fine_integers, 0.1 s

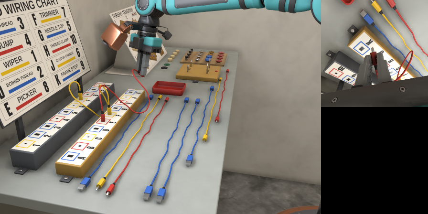R 742 -140 117, 10 19 -98, -89 45 -1, 11. Base. Camera 359 843 455, 28 -87 -41, -95 -31 0
74152,-14016,11668,-15521,25122,1599,1108,0,0,0

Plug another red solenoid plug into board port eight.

78633,-11106,11961,-10810,24289,2767,0,7,-4,0
